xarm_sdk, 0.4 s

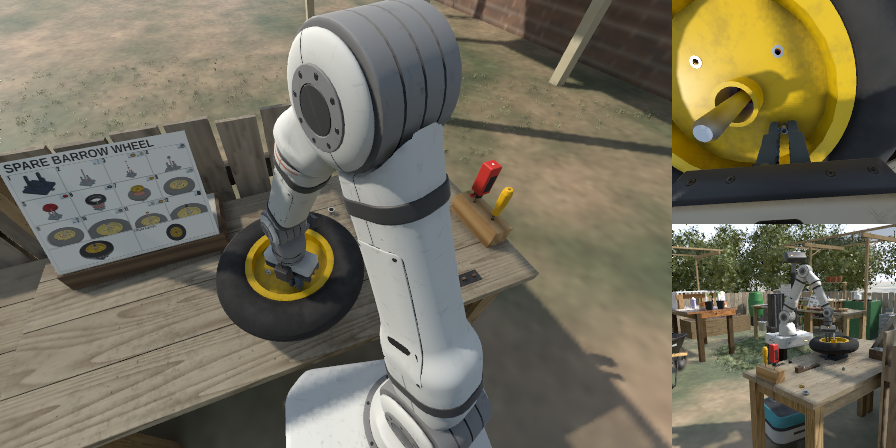R 373 191 123, 0 0 -100, -53 -85 0, 10. Base. Head -7 49. Camera 1 140 757, 65 -8 -75, -13 -99 0
arm.set_servo_cartesian([373.3, 190.5, 122.6, 179.9, 0.0, -32.1])
arm.set_gripper_position(77)
base.move(0.0, 0.0, 0.0)
head.move(-7.4, 48.9)

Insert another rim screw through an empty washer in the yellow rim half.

arm.set_servo_cartesian([373.3, 190.5, 122.4, 180.0, 0.0, -32.1])
arm.set_gripper_position(193)
